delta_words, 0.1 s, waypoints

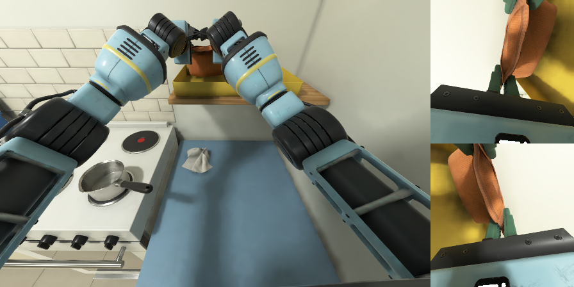R 9 73 647, -7 23 97, 0 -97 23, 8. L -93 77 650, 14 23 96, -1 97 -24, 8. Base. Head -3 40. Camera 1400, 0 64 76, 100 0 0

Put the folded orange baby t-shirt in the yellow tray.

R down 8 near 5 tipnear 3 close 3 L down 8 near 5 tipnear 3 close 2 B499500500
